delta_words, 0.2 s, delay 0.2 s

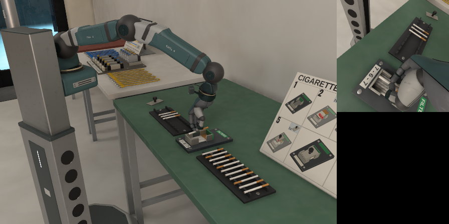R 75 548 1098, -3 88 -47, -39 42 82, 0, tips 18 38 107, 19 54 108, 7 44 69. Base. Camera 590, -2 38 92, 100 6 0

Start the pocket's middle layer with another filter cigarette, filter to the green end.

R down 15 near 1 cw 1 open 1t500502498i500497498m500500501 B500500500
